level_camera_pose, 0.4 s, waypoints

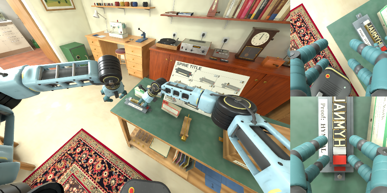R -15 513 455, -41 88 23, 50 0 86, 32, tips 19 -24 131, 19 24 131, -19 24 131, -19 -23 131. L -156 347 357, -22 88 41, 88 0 47, 32, tips 19 24 131, 19 -24 131, -19 -24 131, -19 24 131. Base. Head 5 45. Camera 568, 0 71 71, 100 0 0
R496628364459588523550500586032t500500500i500500500m500500500r500500500 L461587339478588541588500547032t500500500i500500500m500500500r500500500 B500500500 E500500

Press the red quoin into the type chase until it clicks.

R494627359459588523550500587032i500500499
